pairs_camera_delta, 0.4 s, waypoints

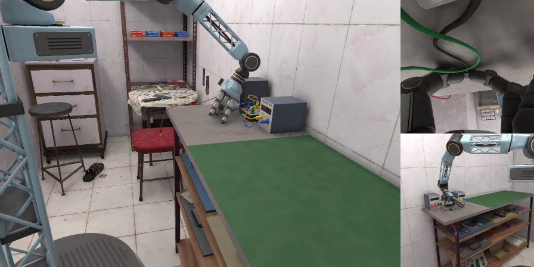R 67 -93 1280, -55 81 22, 1 27 -96, 6, tips 0 -17 156, 30 122 159, 0 12 159, -30 121 160. Camera 1242, 2 -93 -37

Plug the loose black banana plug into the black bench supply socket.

position x=-4 y=-5 z=-4 rotation rx=-0.4 ry=+0.0 rz=+0.1 grip=-6 thumb thumb_x=+0 thumb_y=+12 thumb_z=-6 index index_x=+0 index_y=-10 index_z=+8 middle middle_x=+0 middle_y=-20 middle_z=-12 ring ring_x=+0 ring_y=-13 ring_z=+9
